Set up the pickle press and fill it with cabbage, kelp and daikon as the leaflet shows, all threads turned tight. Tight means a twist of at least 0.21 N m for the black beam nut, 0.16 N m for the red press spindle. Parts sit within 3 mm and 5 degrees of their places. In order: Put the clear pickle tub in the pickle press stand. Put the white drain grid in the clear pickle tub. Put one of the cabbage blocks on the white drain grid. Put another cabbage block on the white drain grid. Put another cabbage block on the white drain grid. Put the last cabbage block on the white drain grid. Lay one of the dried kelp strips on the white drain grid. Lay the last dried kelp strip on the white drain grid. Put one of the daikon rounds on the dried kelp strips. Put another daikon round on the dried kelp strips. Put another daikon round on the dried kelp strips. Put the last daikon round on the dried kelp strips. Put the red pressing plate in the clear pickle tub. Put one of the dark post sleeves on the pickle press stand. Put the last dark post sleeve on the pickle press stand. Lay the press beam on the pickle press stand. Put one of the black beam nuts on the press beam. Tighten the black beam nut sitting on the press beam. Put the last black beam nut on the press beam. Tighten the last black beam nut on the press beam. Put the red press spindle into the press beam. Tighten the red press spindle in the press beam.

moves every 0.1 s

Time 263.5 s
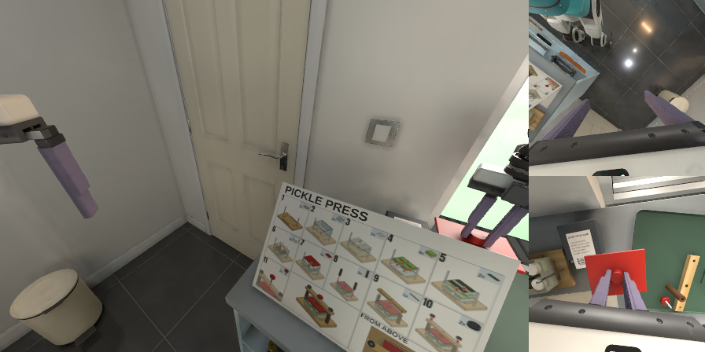C531 R627588323500600500565500424027e629533249 L412550301500600500403500475128e370512246

B500500576
B500500572
B500500568
L501500500 B500500563
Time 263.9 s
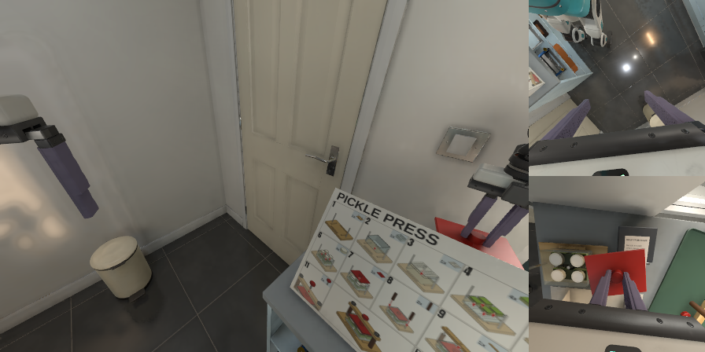C531 R627588323500600500565500424027e629533249 L412550301500600500403500475128e370512246

B500500557
B500500550
B500500542
B500500535
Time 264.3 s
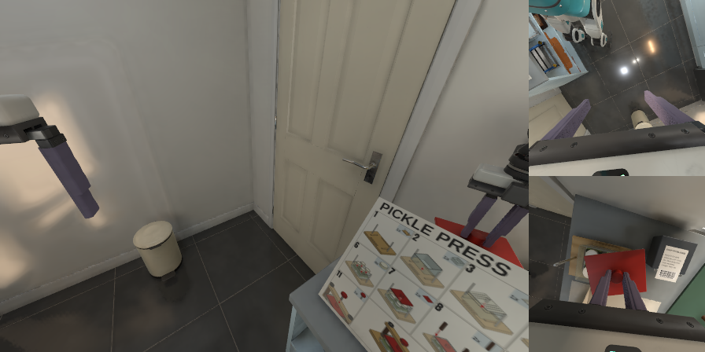C531 R627588323500600500565500424027e629533249 L412550301500600500403500475128e370512246

R501500499 B500500527
L501500501 B500500518
R502500499 B500500508
hold
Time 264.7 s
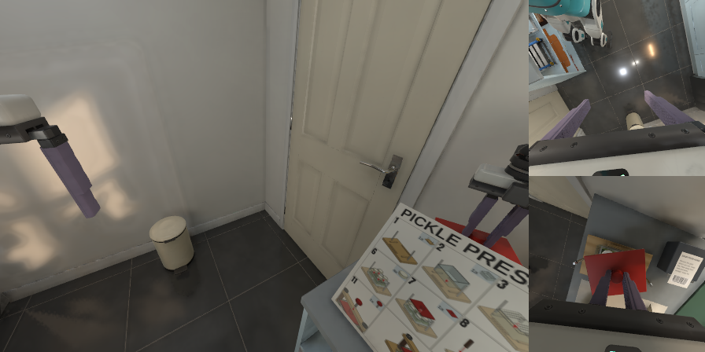C531 R627588323500600500565500424027e629533249 L412550302500600500403500475128e370511247

hold
hold
R499499500
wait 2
R500500500500501500500
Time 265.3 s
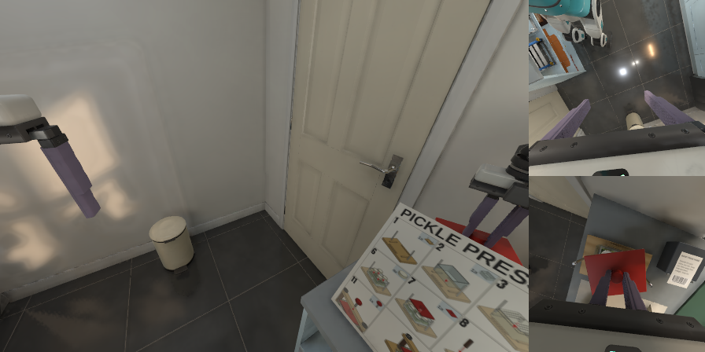C531 R627588323500600500565500424027e629533249 L412550302500600500403500475128e370511247

R499505500500504500500
R497511499500509500500
R496516499500514500500
R496519499500517500500
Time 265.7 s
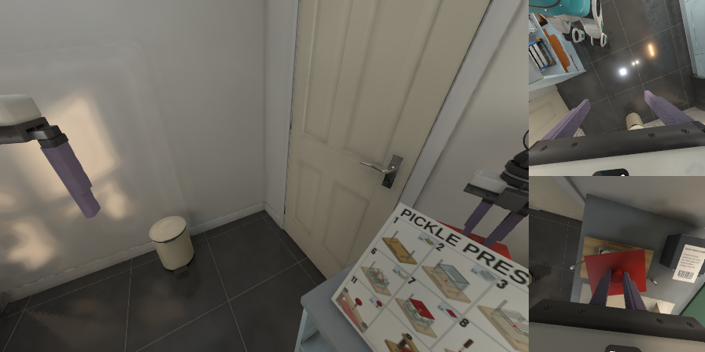C531 R626592322500600500554500416027e629534248 L412550302500600500403500475128e370511247

R495521499500518500500
R495520499500517500500
R496516499500513500500
R497510499500509500500
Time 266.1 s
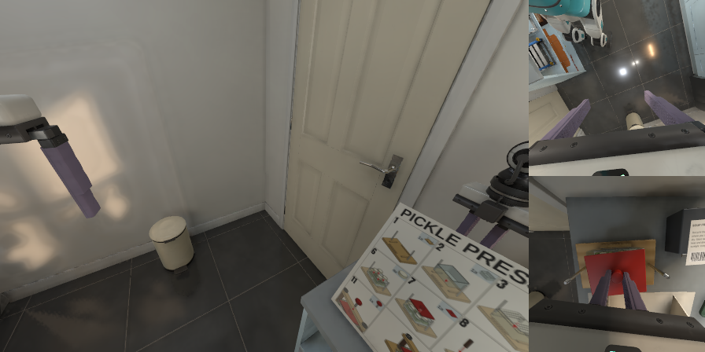C531 R624601322500600500532500405027e630537247 L412550302500600500403500475128e370511247

R498505500500505500500
hold
R500499500
hold
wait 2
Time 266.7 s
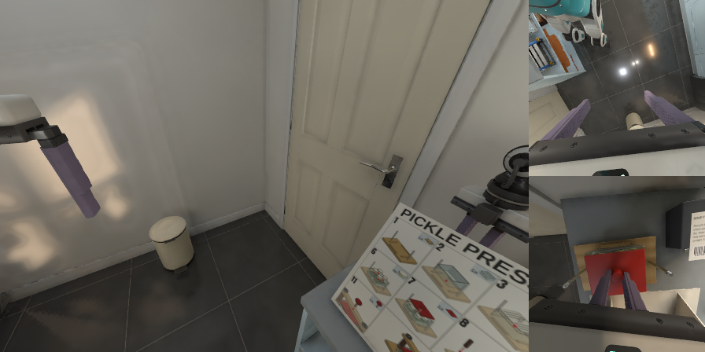C531 R624602322500600500528500404027e630537247 L412550302500600500403500475128e370511247

hold
R500508500
R500516500
R500516500
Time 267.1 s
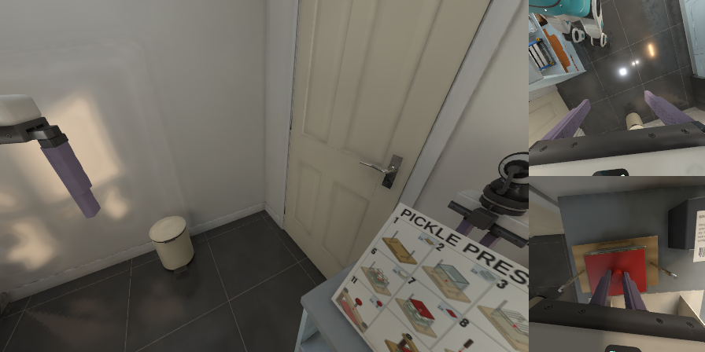C531 R624607322500600500528500404027e630538247 L412550302500600500403500475128e370511247

R500510500
R500504500
R500502500500500500513
hold
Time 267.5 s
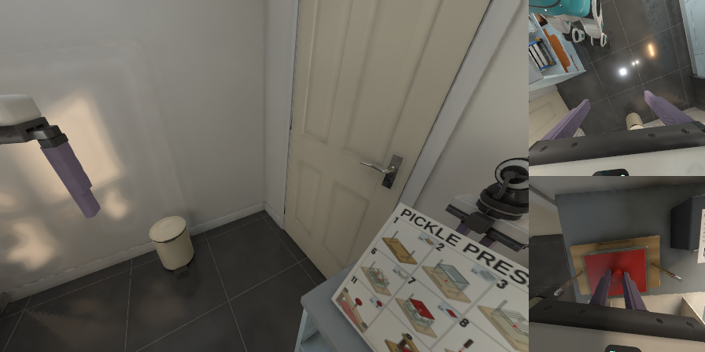C531 R624609322500600500528500404027e630539247 L412550302500600500403500475128e370511247

hold
hold
hold
hold
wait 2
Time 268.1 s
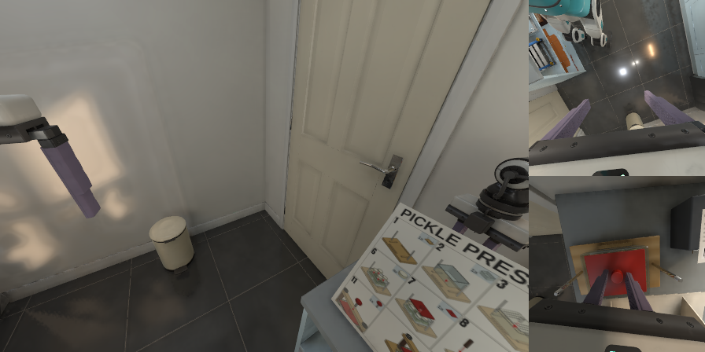C531 R624609322500600500528500404040e630539247 L412550302500600500403500475128e370511247

R500488500
R500475499
R498467495500498500500
R497466491500496500500
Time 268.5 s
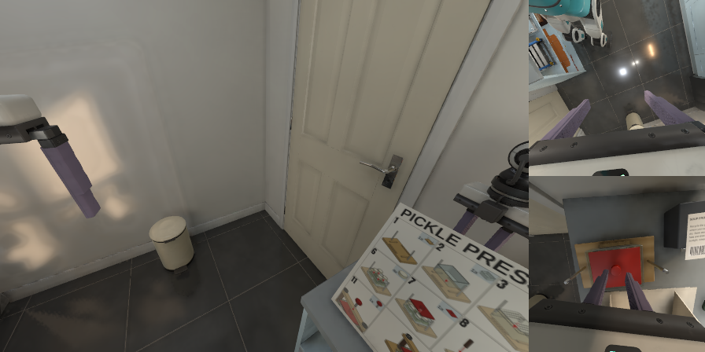C531 R623598321500600500530500405040e630537246 L412550302500600500403500475128e370511247

R497472492500497500500
R497480494500498500500
R499490497
hold
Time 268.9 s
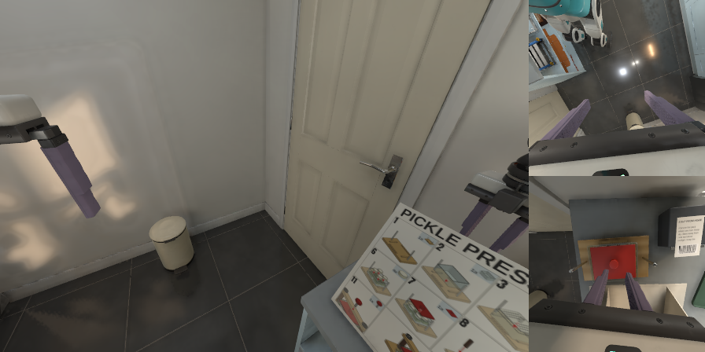C531 R623590318500600501532500405040e631535245 L412550302500600500403500475128e370511247

R500500500
hold
hold
B500500494
B500500484
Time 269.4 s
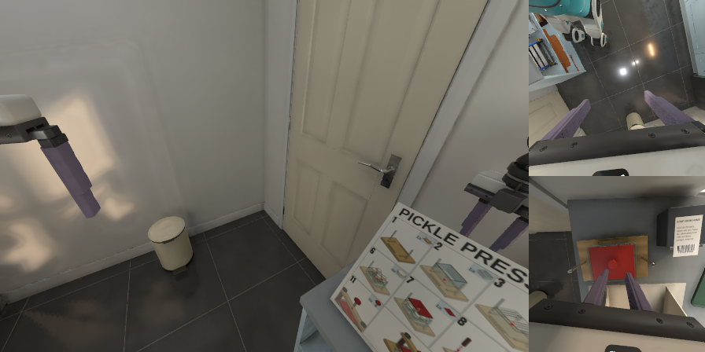C531 R622590319500600500532500405040e631535246 L412550302500600500403500475128e370511246

B500500473
R501501499 B500500463
R501500499 L501500501 B500500454
R501500499 B500500445
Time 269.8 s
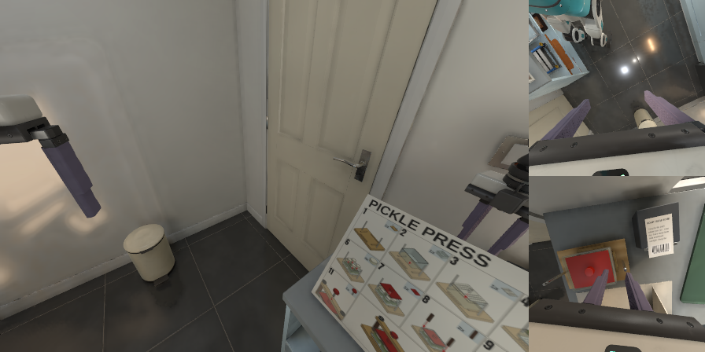C531 R623590318500600500532500405040e630535247 L413550302500600500403500475128e369511244

B500500438
B500500432
L501500500 B500500427
R501500499 B500500424
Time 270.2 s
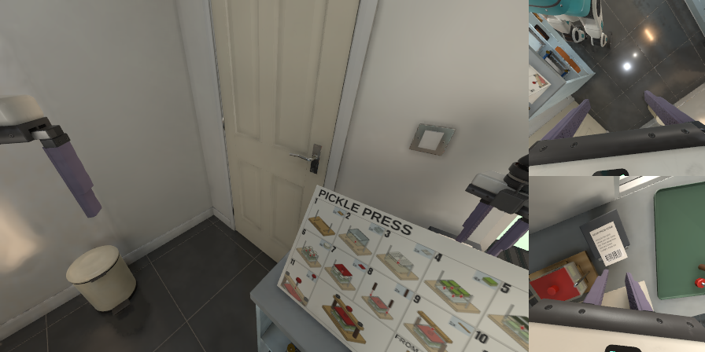C531 R623590318500600500532500405040e630535248 L413550302500600500403500475128e369511243

B500500423
B500500423
B500500425
B500500428
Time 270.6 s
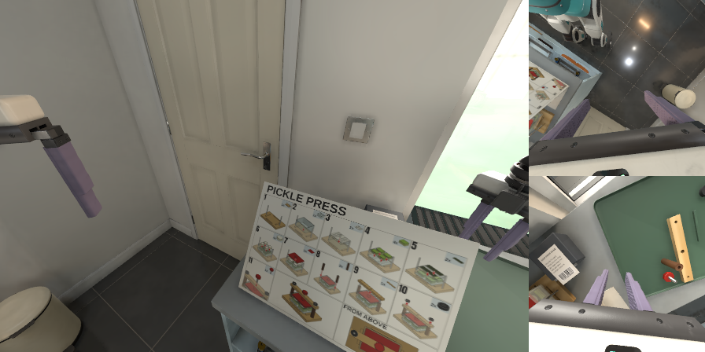C531 R623590318500600501532500405040e630535248 L413550302500600500403500475128e369511244

B500500433
B500500439
R499500501 B500500447
B500500456
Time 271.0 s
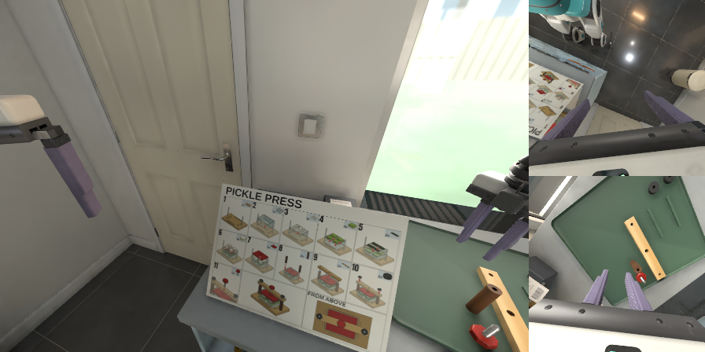C531 R623590318500600501532501405040e630535246 L413550302500600500403500475128e369511245

L499500500 B500500466
B500500476
R499500500 L499500499 B500500487
R499500501 L499500499
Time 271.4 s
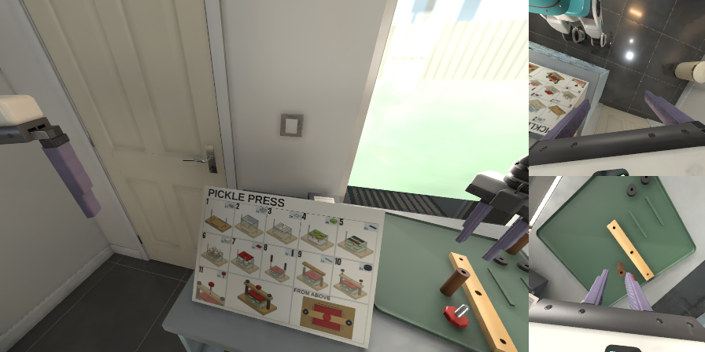C531 R622591318500600500532500405040e631535244 L412550302500600500403500475128e370511247

hold
hold
R500500500
hold
hold
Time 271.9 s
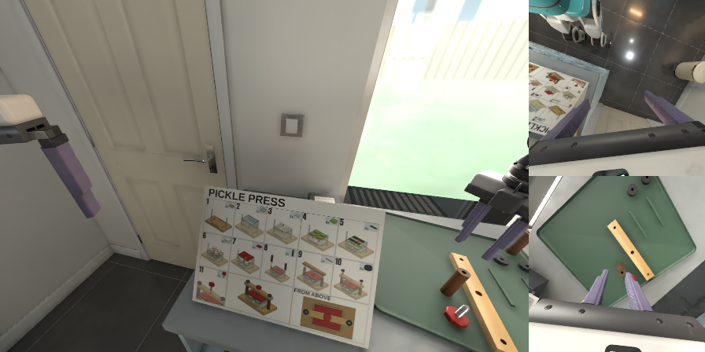C531 R622591318500600500532500405040e631535245 L412550302500600500403500475128e370511247

R499512495500499500500
R498525489500498500500
R498527487500498500500
R498522490500498501500
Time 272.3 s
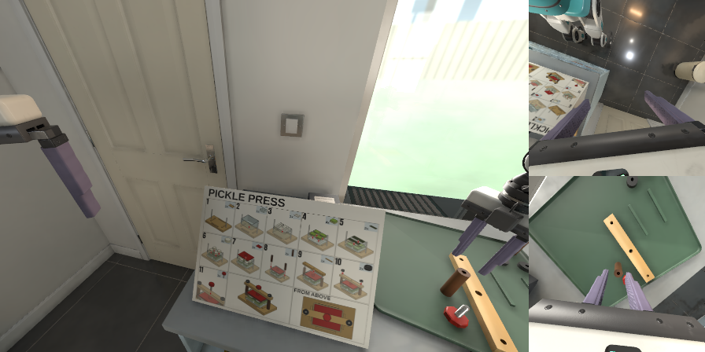C531 R621600314500600500535500406040e632538241 L412550302500600500403500475128e370511247

R498513494
hold
hold
R500500500
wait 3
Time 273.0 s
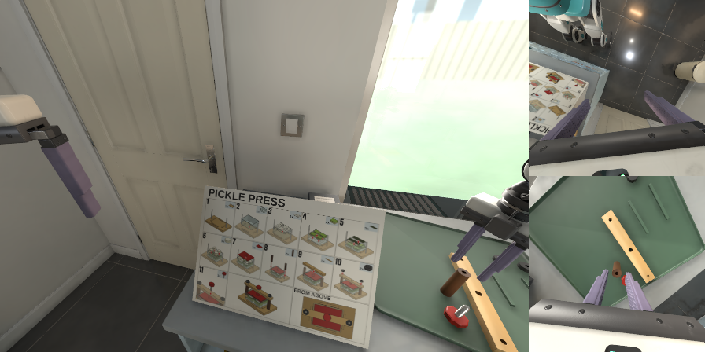C531 R621602313500600500535500406040e633539239 L412550302500600500403500475128e370511247

R500508500
R500516500
R500519500
R500518501500500499500
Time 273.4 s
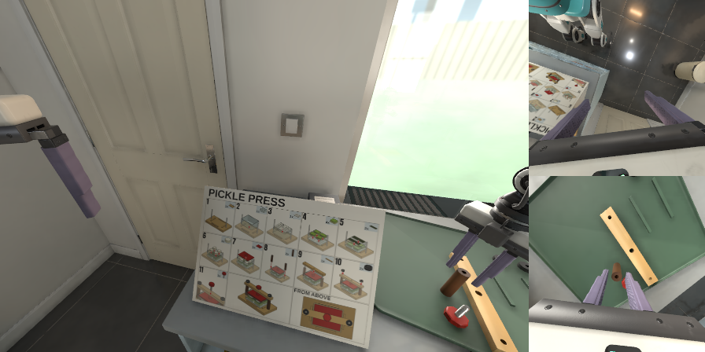C531 R621609313500600500535500406040e633540239 L412550302500600500403500475128e370511247

R500513501
R500509500
hold
hold
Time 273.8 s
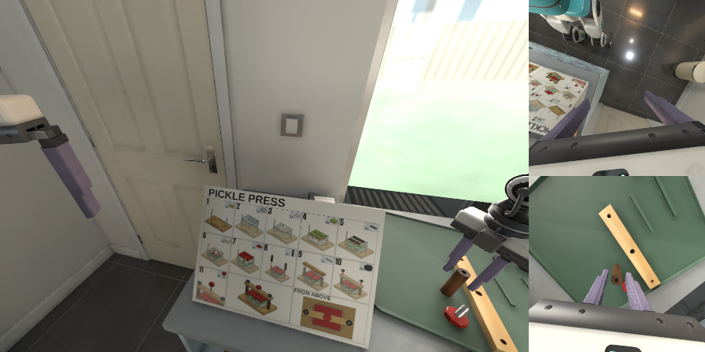C531 R621612313500600500535500406040e633541239 L412550302500600500403500475128e370511247

hold
R500500500500500500476
hold
R500500500
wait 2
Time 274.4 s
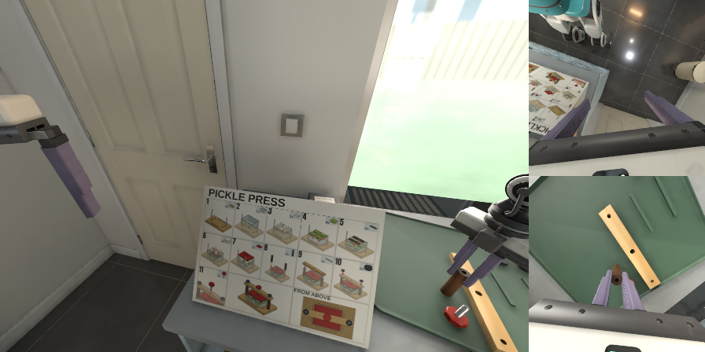C531 R621612313500600500535500406022e633541239 L412550302500600500403500475128e370511247

hold
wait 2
R501489502
R502477504
R504466507
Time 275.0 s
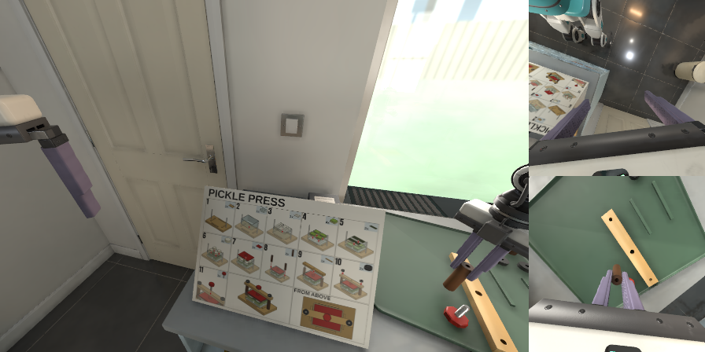C531 R622605315500600500535500406022e633540240 L412550302500600500403500475128e370511247

R507460511
R508457515500499500500
R509457516e492485518
R509458516500499500500e490482521
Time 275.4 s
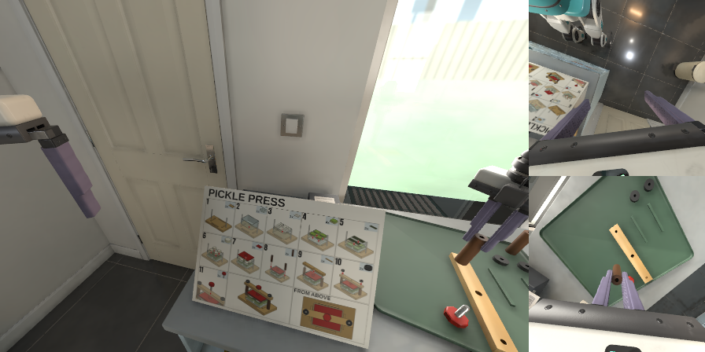C531 R626586321500600500536500407022e630535246 L412550302500600500403500475128e370511247

R509461515
R507470511
R505479508
R503490504
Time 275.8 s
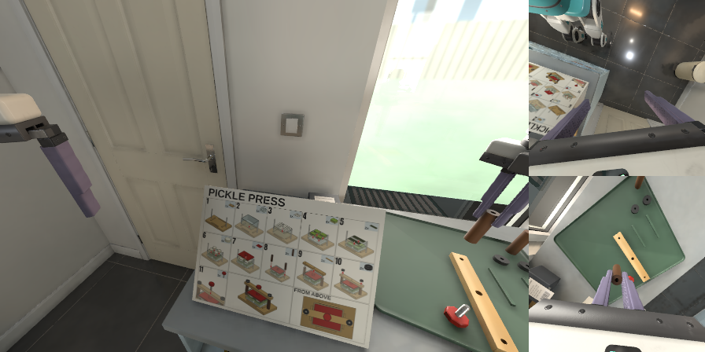C531 R628574325500600500537500407022e626529253 L412549302500600500403500475128e370511247

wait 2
R500500500
hold
B500500502
B500500509
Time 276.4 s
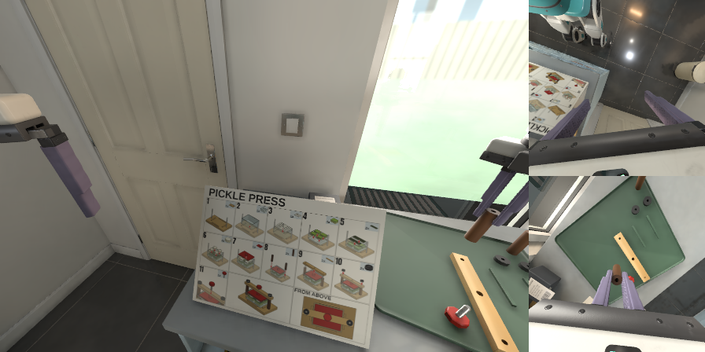C531 R628574326500600500537500407022e626529253 L412549302500600500403500475128e370511247

B500500519
B500500529
R499500501 L499500500 B500500538
R499500501500499499500 L499500499 B500500546
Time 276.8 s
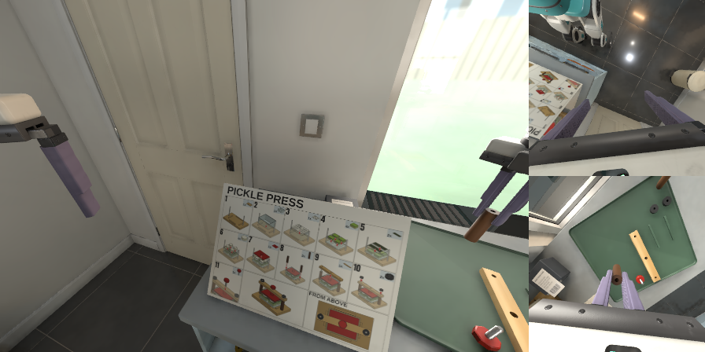C531 R628574326500600500537500407022e626529252 L412549302500600500403500475128e371511249

B500500554
B500500561
R499499501 B500500567
B500500571
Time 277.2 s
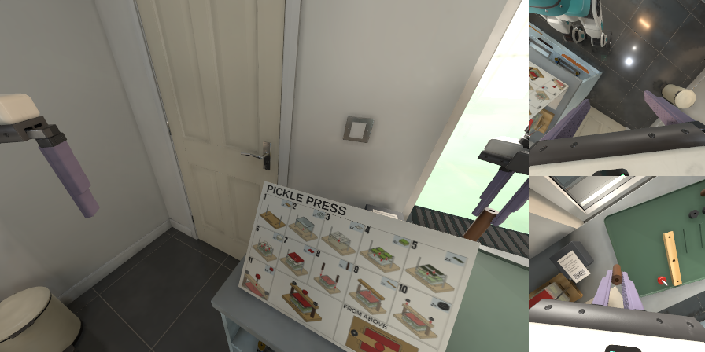C531 R628574326500600500538500407022e627529251 L412549301500600500403500475128e371511250

L499500500 B500500575
B500500578
B500500579
B500500579
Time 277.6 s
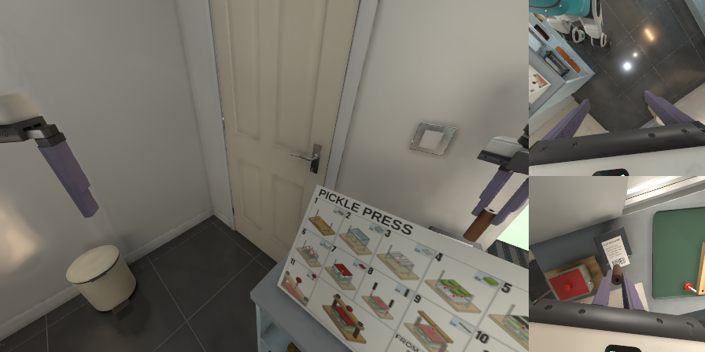C531 R628574326501600500538500407022e627528250 L412549301500600500403500475128e371511250

R500500500 L500500499 B500500578
B500500575
B500500571
B500500567
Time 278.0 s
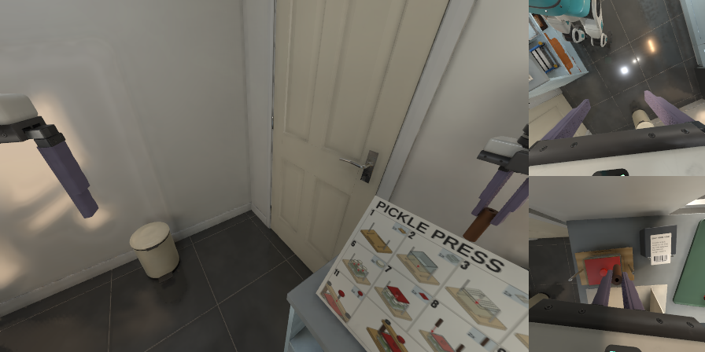C531 R628574326501600500538500407022e627528251 L412549301500600500403500475128e371512250

B500500561
B500500554
R501500499 L501500501 B500500547
B500500538
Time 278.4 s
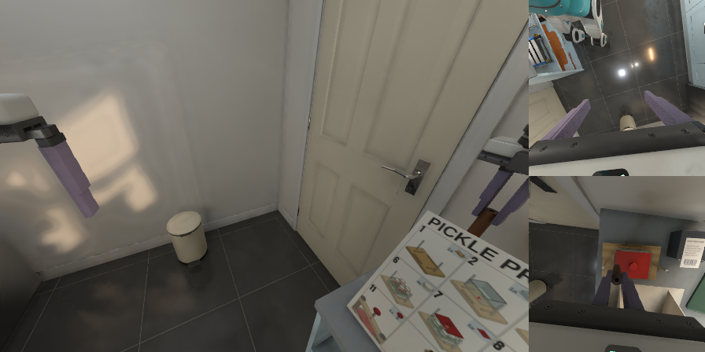C531 R628574326501600500538500407022e626529252 L412549302500600500403500475128e370511248

B500500529
B500500520
R501500499 B500500510
L501500501
